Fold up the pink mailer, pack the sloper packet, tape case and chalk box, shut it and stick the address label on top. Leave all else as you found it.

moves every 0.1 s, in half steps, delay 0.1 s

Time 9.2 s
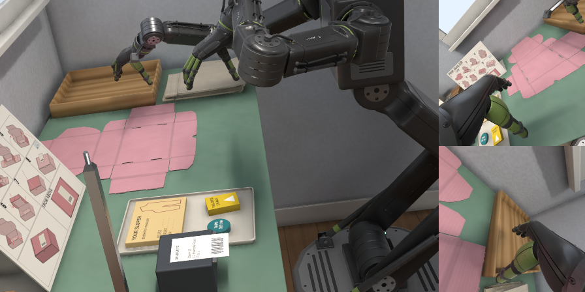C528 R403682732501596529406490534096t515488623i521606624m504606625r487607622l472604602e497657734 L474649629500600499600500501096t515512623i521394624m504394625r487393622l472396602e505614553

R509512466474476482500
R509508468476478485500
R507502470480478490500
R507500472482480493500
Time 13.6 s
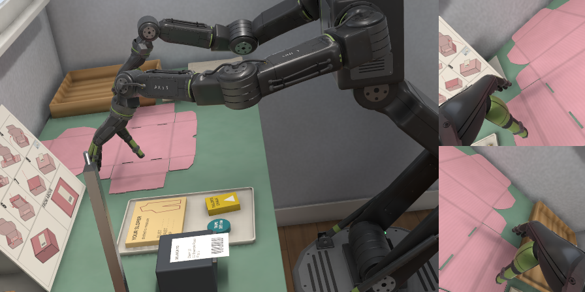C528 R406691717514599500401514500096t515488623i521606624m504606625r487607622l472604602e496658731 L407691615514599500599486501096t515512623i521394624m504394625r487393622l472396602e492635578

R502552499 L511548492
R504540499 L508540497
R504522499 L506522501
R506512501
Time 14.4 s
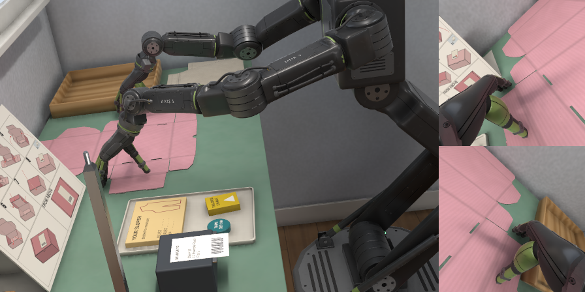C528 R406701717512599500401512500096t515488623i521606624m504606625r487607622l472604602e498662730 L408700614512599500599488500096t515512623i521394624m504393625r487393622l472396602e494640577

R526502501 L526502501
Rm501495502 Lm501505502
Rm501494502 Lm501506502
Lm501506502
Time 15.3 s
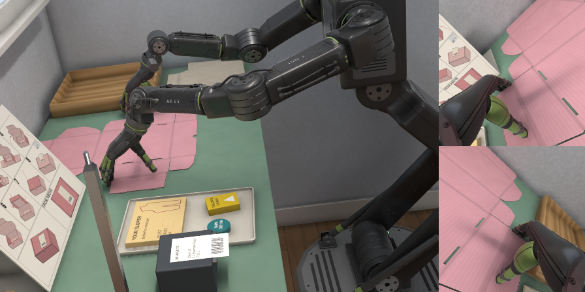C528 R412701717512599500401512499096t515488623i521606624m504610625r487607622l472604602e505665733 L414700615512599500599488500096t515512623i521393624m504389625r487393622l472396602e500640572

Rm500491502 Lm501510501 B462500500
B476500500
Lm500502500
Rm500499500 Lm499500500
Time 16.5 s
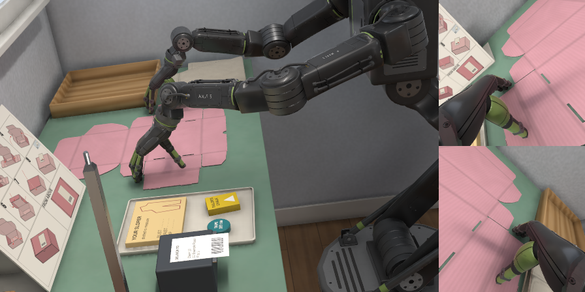C528 R429701717513599500401513500096t515488623i521606624m504605625r487607622l472604602e520665732 L432700615513599500599487500096t515512623i521394624m504395625r487393622l472396602e515640573

R513498500500500500500 L513498500500500500500
R537498502500498497500m500504500 L540498500
R560498503 L563498500500500497500
R570498502m500497501 L570498500m500502500
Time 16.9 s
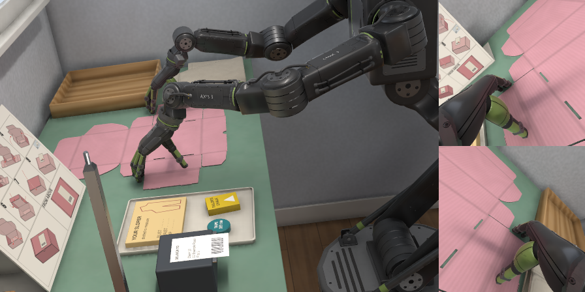C528 R432701717513599500401513499096t515488623i521606624m504614624r487607622l472604602e522668734 L435700615512599500599488500096t515512623i521394624m504387625r487393622l472396602e516640570

R571498501m500495501 L570498500m500504500
R571500501m500495501 L571498501m499506500
R574500502m500494501 L574498502m499506501e524496462
R578500501m500494501 L577498502m500505501e527492459
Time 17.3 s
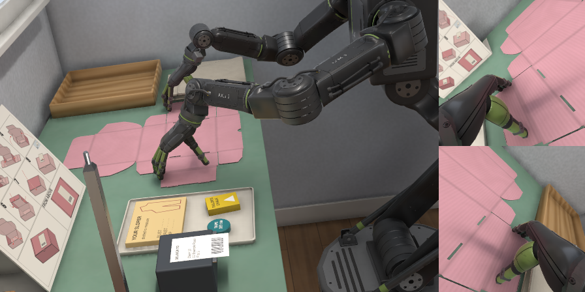C528 R446701717513599500401513499096t515488623i521606624m504611624r487607622l472604602e532676741 L449700615513599500599487500096t515512623i521394624m504389624r487393622l472396602e522641559

R581500501 L578498501m500505501
R581500501m500495501 L578498501m500504501
R580500500 L577498502m500504501
R577500499m500496501 L576500500
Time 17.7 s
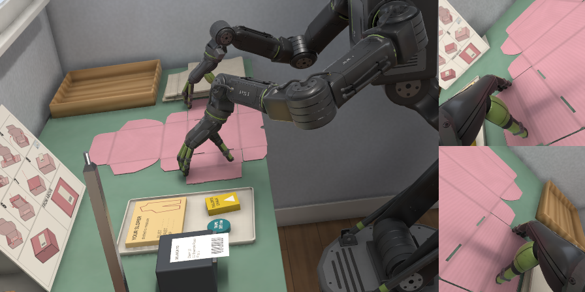C528 R463701718513599500401513499096t515488623i521606624m504607625r487607622l472604602e543682747 L465700615513599500599487500096t515512623i521394624m503393625r487393622l472396602e528640551

R574500502 L571500501
R570500502 L567498502m501502501e522496476
R563500500 L561498501500500497500e518496481
R554500499m500499501 L553500500e516500485
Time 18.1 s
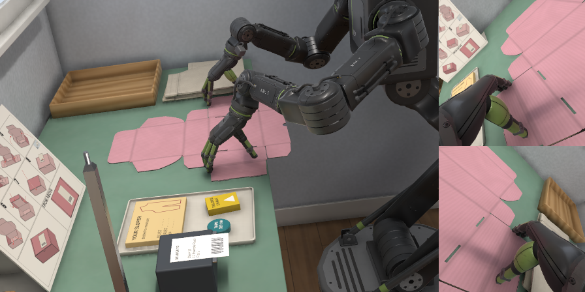C528 R478701718513599501401513499096t515488623i521606624m504605625r487607622l472604602e554686752 L481700615513599500599487500096t515512623i521394624m504394625r487393622l472396602e534640545

R543502500 L538500501e512500489
R523502500 L521500502m500501500
hold
Rm500498500 Lm500500499
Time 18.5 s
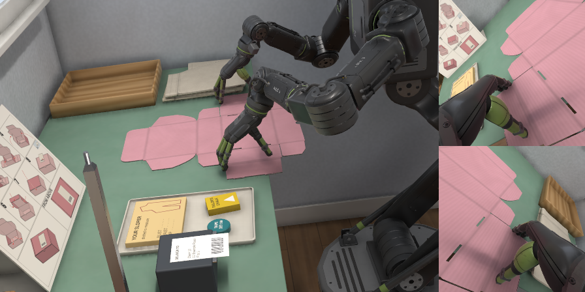C528 R486701718512599501401512499096t515488623i521606624m504607626r487607622l472604602e560687755 L489700615513599500599487501096t515512623i521394624m504395626r487393622l472396602e536640543

L500500500502500499500
hold
hold
Rt503502501i500502499m501500500 Lm500499501
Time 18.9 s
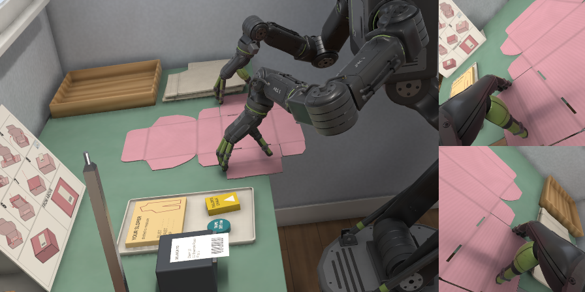C528 R486701718513599501401513499096t515488623i521606624m504607625r487607622l472604602e560687755 L489700615514599500599486500096t515512623i521394624m504395625r487393622l472396602e536640543

Rt530521502i501510496m500504499r500502499
Rt555551491i503526485m500522495r499512496l498503498
Rt556578471i505533477m500535488r497520491l494509493
Rt522589454i505528477m500535483r496532480l490515487 Lm501498500
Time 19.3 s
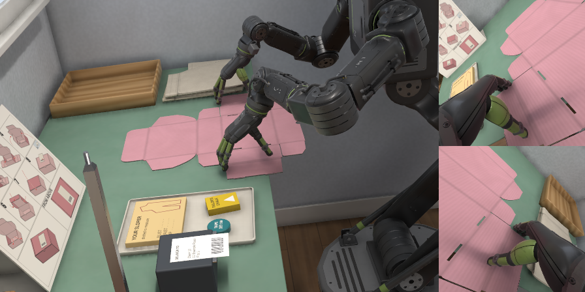C528 R486701718513599501401514499087t558518622i523621617m504620623r487614619l471605602e560687755 L489700615514599500599486501096t515512623i521394624m504395626r487393622l472396602e536640543

Rt487571459i503518483r496524482l490518483
Ri501508491m501510491l493511488
Rt484515492m501507493r499506493
Rt492504499i500501499l499502497
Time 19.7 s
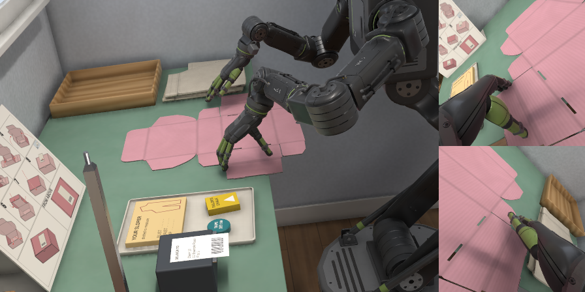C528 R486701718514599500401514499029t560601576i526641600m504649606r483642600l461622587e560687755 L489700615513599500599487501096t515512623i521394624m504395626r487393622l472396602e536640543

R493492510498494501500i500501499 L513490510500502503500t500490501i500510501m500509500r500511500l500508504
R475484534498480504500l500501499 L539472531500506510500t500488501i500512501m500511499r500512500l500509505
R463478553498470507500t500501499i500501498r500501500 L548464557501510514500t500486501i500514501m500499500r500512500
R459474561497466510500 L534478577500510510500t500488500i500511500r500512500l501507503
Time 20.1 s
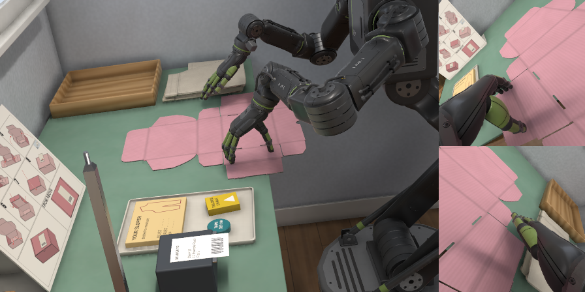C528 R482699722512599501401512489029t555603576i526642599m505653603r483644597l460623585e559685757 L494697619509600500600491498083t515502624i521405625m504403625r488404622l472403606e536640543

R459474561497466510500 L516496591501508504500t500490501i500505501m500505500r500506500e441516567
R457476560499466508500i500501499 L508502594501508504500t500497500i500502500m500503500l500501501e440516576
R458480554499466508500t501500500i500501499 L507502592501508504500t500498500i500502500m500511500r500502500l500504501e446516581
R460486543496464508500 L509502591501508504500i500502500m500511500l500504501e453518583
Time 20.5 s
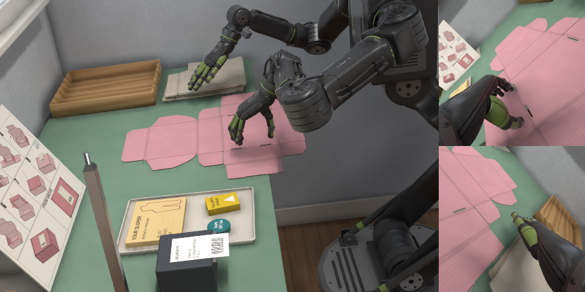C528 R473695735506600502407506464028t556604575i526641601m505653602r483645597l460623585e557678764 L497696638504600500600496491070t515493625i521412626m504402626r488411622l472408608e525643556

R461496532496466508500i501501498 L509500591501508504500i500502500e458516584
R461506522496466508500t497501500i501502497 L509502591501508504500t500486499i500507500m500501500r500501500e464514588
R461512515496466508500 L511506587502508506500t499500500i500501500m500502500
R461514512495466506500t499500500 L515518579502510506500t500502500l499496499
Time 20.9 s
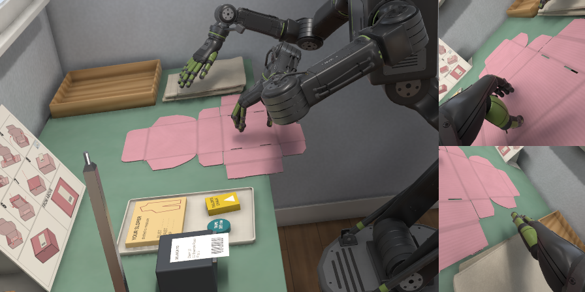C528 R464695742500600499419500441028t555604574i527642598m505653602r483645597l460623585e552674765 L498696658501600500599499485057t515486624i521417626m504411626r488413622l473415610e516647575

R462514513495466506500t501500500i500501499 L516524558503508510500t500507500
R462514513495464506500 L515520526505504524500l499496499
R462516509495464506500 L512508503508502534500l499497499e504516509
R462522503493466508500 L515502496508500537500e503514508
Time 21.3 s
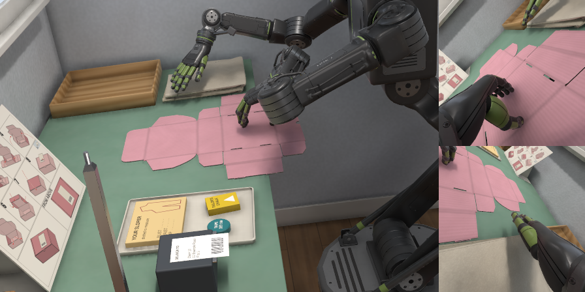C528 R455699745497600494438494422029t556604574i527644597m505653602r483645597l460623585e542670761 L500701668488599502597512481062t515491624i521415626m504414626r488414622l472412609e514652586

R468530497493468508500 L514502495507500535500e504516509
R473538491492472506500 L512502496507500532500t500501500e506518511
R476542481492474506500 L510500497506500531500e504516512
R480536450490480507500 L508502497504500519500
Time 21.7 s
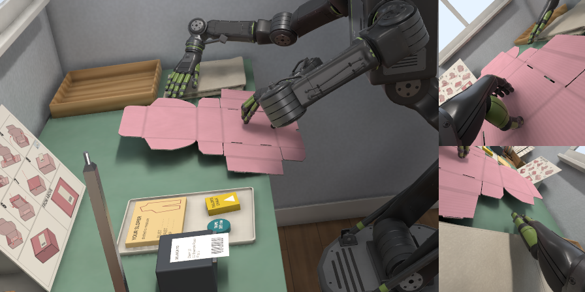C528 R448706744495599487457486411029t556604574i527644597m505653602r483645597l460623585e530663754 L501700668464593507591537482062t514491624i521415626m504414626r488414622l472412610e515655588

R484528416488486507500 Lt501501500
R488522398485488506500 L502500496
R490518394485490506500 Lt501502500
R493512395485490506500
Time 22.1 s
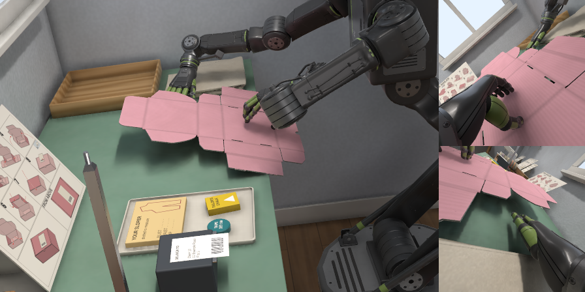C528 R444712726492597476469475408029t556604574i527644597m505653602r483645597l460623585e523662744 L502700668458591509589542483062t515491624i521415626m504414626r488414622l472412610e515656589

R495508394485490506500 L499500498499500498500
R499504393486490505500 L496500498496500488500
R503502398490488503500 L492500499494500472500t501503501
R504498432494492502500 L490502500493500465500
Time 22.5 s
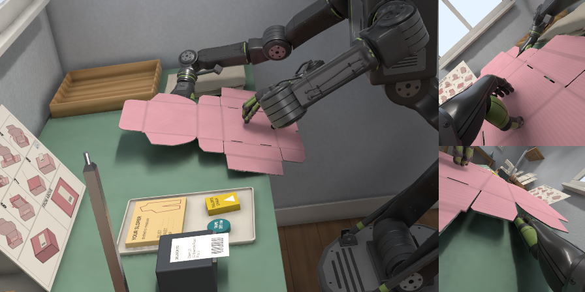C528 R443714703491594466477465409029t556604574i527644597m505653602r483645597l460623585e522667735 L502701668465593507591536482062t515492624i521415626m504414626r488414622l472412610e515656588

R502498473497496500500 L490504500493500465500t501500500
L492506499492500463500t500498500e495482494
L493512500492500463500
L496512498496500475500
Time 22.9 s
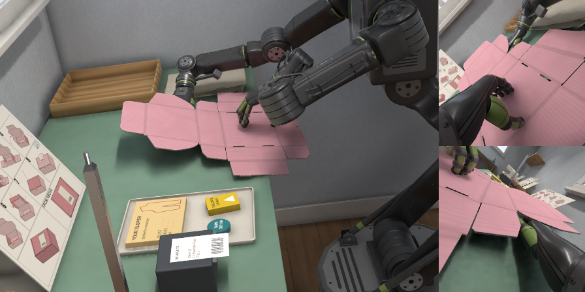C528 R443715697492593464480463409029t556604574i527644597m505653602r483645597l460623585e521667730 L500701668490599502598510481063t516493625i521415626m504414625r488414622l472412610e514653587

R502494496 L500514497i500499500m500500501
R515490486498498501500 L503514498498500494500
R530486477498494501500
R542478479500490500500t501500500 Li501497500m500499501
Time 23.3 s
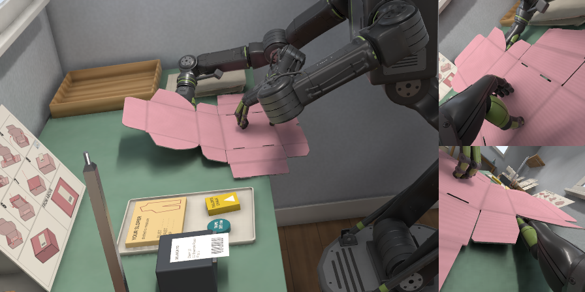C528 R445714695492592463481462410028t554605575i527644597m505653602r483645597l460623585e522669731 L500701669497600501598504481061t515492625i520416626m504416625r488414622l472412610e514651586

R546466488502490499500t502499500 Lm500498501
R549462495503492500500 Li501496499
R552466496506492501500t502500499
R554474499506492501500t501500499e536524531 Lm500498501
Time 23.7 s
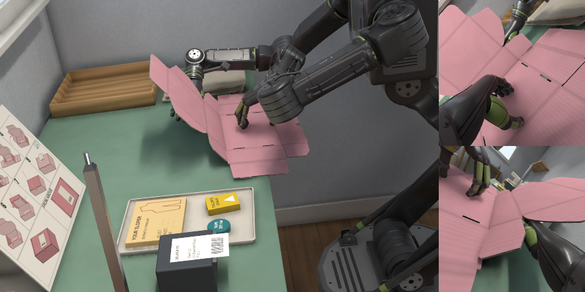C528 R453708693494593463486463408028t552605575i527644597m505653602r483645597l460623585e529676734 L500701669497600501598504481061t515492625i521416625m504416624r488414622l472412610e514651586

R556482498506494501500t504499498 Li501496500m500496502
R557490499505498504500
R553496500504500505500t507498498
R534500499t508498499 Lm500494502
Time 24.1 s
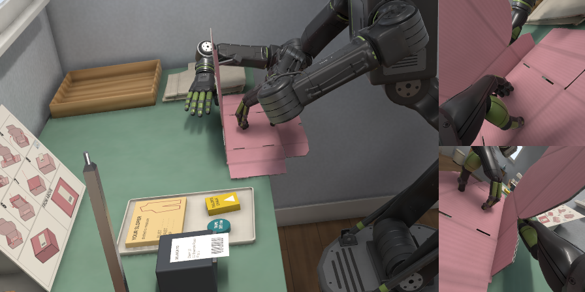C528 R464705694494594467489466406028t551605574i527644597m505653602r483645597l460623585e537682740 L500702669497600501598503481063t515492625i522412625m504417624r488414622l472412610e514652587

R510500500t508498499 Lt500500499i499502500m500493502
R475500497499498498500t508498500 Lm500493502
R442500496496498495500 Lm500492502
R424510495495500496500 Li500501501
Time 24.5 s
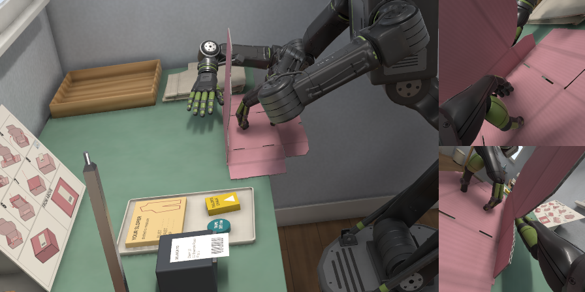C528 R463705693494594466489466407029t557604574i527644597m505653602r483645597l460623585e539683740 L500702669498600501598502481062t515492624i521413625m504416625r488414622l472412609e514651586

R420520498494504499500t504498500 Lm499492502
R439530499496508501500
R458532501497510502500t502499500 L502508493t499499501i500501500
R480522500t499500500 L504494485500496503500
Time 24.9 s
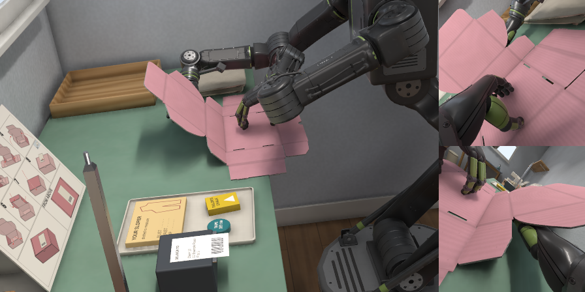C528 R448710693495593462485462409031t561602574i527644597m505653602r483645597l460623585e525672733 L500702669498600501598502481063t515492624i521414626m504415626r488414622l472412609e514651587

R494506499t495502500 L503478478500492503500m499493501
L502476483m500499499
Lm500505499
Lm501506499
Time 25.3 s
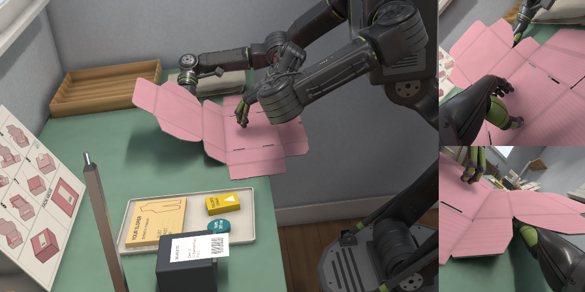C528 R446712693494592462484462409029t557604574i527644597m505653602r483645597l460623585e524671731 L500699665497600501599503484065t515492625i521415626m504409626r488414622l472411609e514651585

L502498499
Lm500502499
hold
L503496498
R500496497
hold
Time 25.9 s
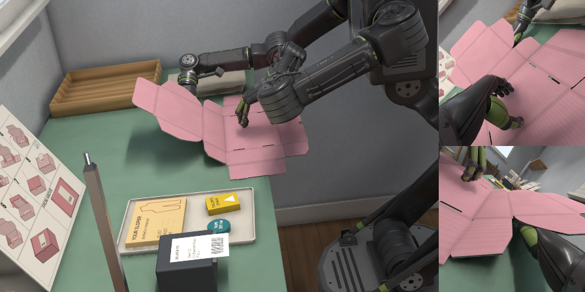C528 R446712693493592462484462409029t556604574i527644597m505653602r483645597l460623585e524671731 L500699665497600500599503484062t515492625i521415626m504415625r488414622l472411609e514650584

hold
R503498498
hold
L500496477503498500500t500511500i500489500m500489500r500490500l500492497
L498494434508496501500e521490422
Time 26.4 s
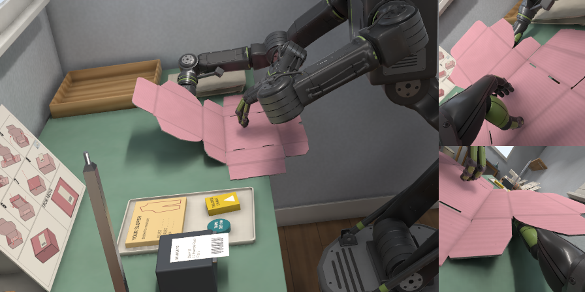C528 R446712693493592462484462409029t556604574i527644597m505653602r483645597l460623585e524671731 L501698665497600501599503484063t515492625i521414626m504414625r488413622l472411609e514650584

L495492401514494502500l500493497e541486381
L494492386516492501500e558484368
L495492388514492499500e573482372
L494494392516494501500e588478378
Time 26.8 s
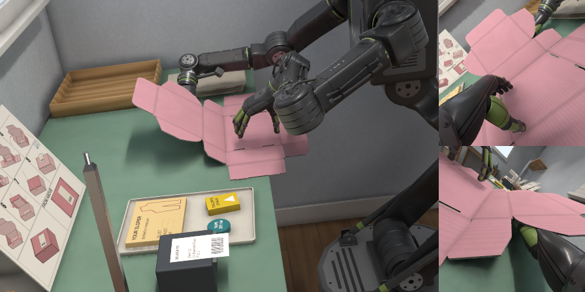C528 R446712693493592462484462409029t556604574i527644597m505653602r483645597l460623585e524671731 L499697645496599510599505490084t515502625i521404626m504404625r488404622l473405607e522648563

L491498392516492501500e600474384
L491502389517490500500e611474398
L489502390518490501500e616470415
L491504389518490501500e615462430
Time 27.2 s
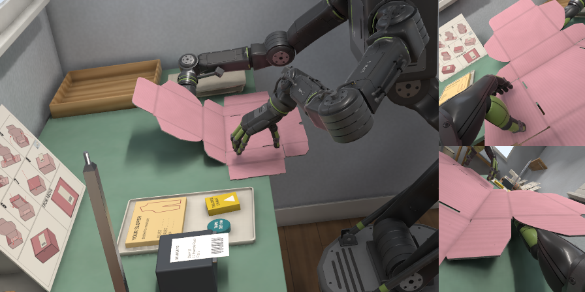C528 R446712693493592462484462409029t556604574i527644597m505653602r483645597l460623585e524671731 L496697622495597523600506496084t515503625i521404626m504404625r488404622l473406607e543643538

L494512412514492502500
L498528454
R510492500 L500534490
R528480494500496500500 L500520503500500500500
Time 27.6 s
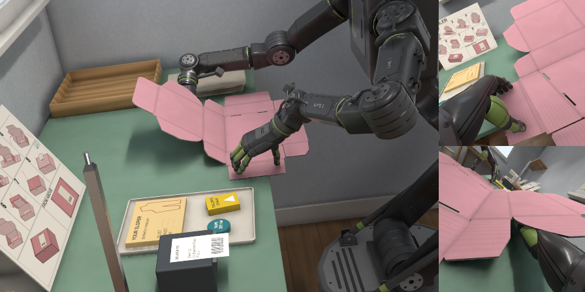C528 R446712692493592463484462409029t556604574i527644597m505653602r483645597l460623585e523671731 L495701607493595531600507501085t515503625i521404626m504404625r488404622l473406607e561638528

R533460497506496498500 Lm500501500
R518436507516500498500t499500500 Lt501492501i500503500m500502500
R502420519522504496500 Lt501486502i500506501m500504500
R494414522524506495500t499500501 Lt501482502i499508501m500504500
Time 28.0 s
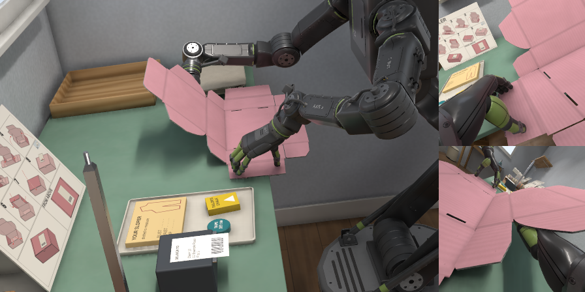C528 R451702693495595470484470406029t555604574i527644597m505653602r483645597l460623585e527674735 L495701607493595531600507501084t514504624i521406626m504405625r488404621l473406607e561638528

R494416522524506495500 Lt501486501i500504500m500502500
R494416522524506495500 Lt501490501i499500500
R504426519519504496500t501500500 Lt501493500i500497499m500499500
R524442509513498498500t502500499 Lt500495501i500496500
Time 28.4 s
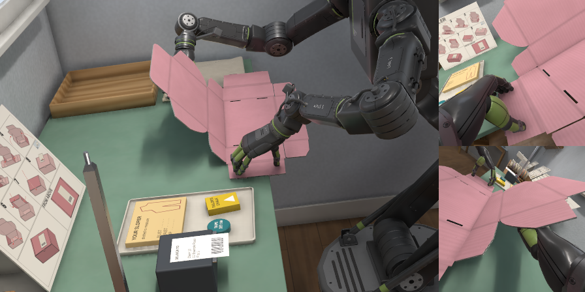C528 R450684699497599487479487403029t554604575i527644597m505653602r483645597l460623585e523665738 L495701607493595531600507501078t515502625i521410626m504407625r488402621l473406607e561638528

R540456503509494498500 Lt500496501
R547462502506492498500t502500499 Lt500496501i500497500
R551464501506494498500t503499499 Lt500497500m500499500
R557472502506498498500e520504533 Lt500496500
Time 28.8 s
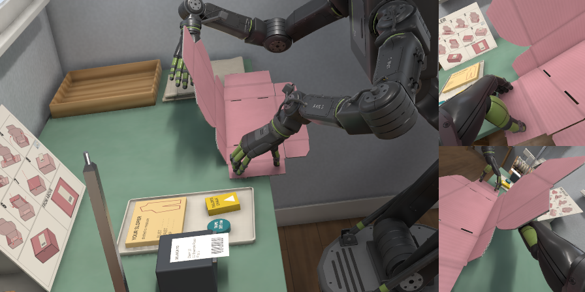C528 R459675700499600494482494402029t555604574i527644597m505653602r483645597l460623585e523663742 L495701607493595530600507501082t515503625i521406626m504406625r489403621l473405607e561638528

R561480501506500498500e525502543 Lt501495501i500501500
R564482502506502498500e527496549 Li501500500
R563490500506504495500t501500500e527494545 Lt501496501
R559504498509506488500e523498533 Lt501497500
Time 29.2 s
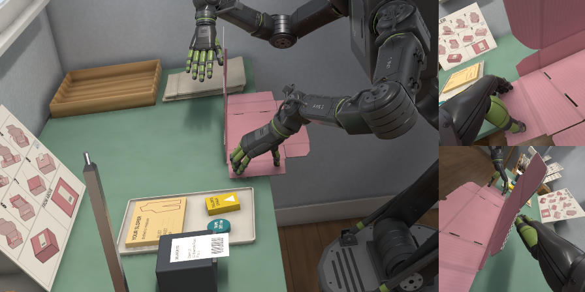C528 R472670700499600500481499402029t556604574i527644597m505653602r483645597l460623585e528664750 L495701607493595530600507501082t514503625i521406626m504405625r489403621l473405607e561638528

R554514499508508484500e521496532 Lt501495501
R553518497507508482500e520496530 Li499500500
R549522498507510482500t502499500 Lt501496501
R542528496508510481500
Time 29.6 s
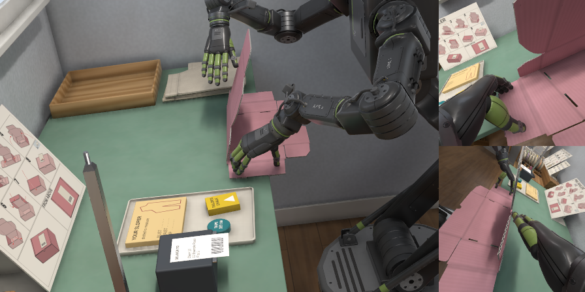C528 R484674700511599505475508403029t555604574i527644597m505653602r483645597l460623585e533663758 L495701607493595530600507501082t514503625i521406626m504405625r489403621l473405607e561638528

R535530496508510481500 Lt501494500i500501500
R532532496510512480500t501499501e510496513 Lt501493500i500502500
R528532494510512480500e506490515 Lt501493501
R518524494508512481500 Lt501494501i501500500
